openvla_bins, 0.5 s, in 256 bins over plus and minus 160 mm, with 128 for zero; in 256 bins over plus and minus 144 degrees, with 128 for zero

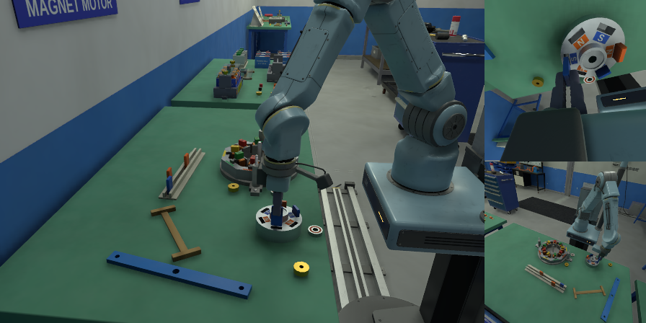R 73 98 763, 0 90 43, 22 -41 88, 6. Base. Camera 498, 1 -90 -43

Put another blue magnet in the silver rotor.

128 130 130 128 128 128 0 128 128 128
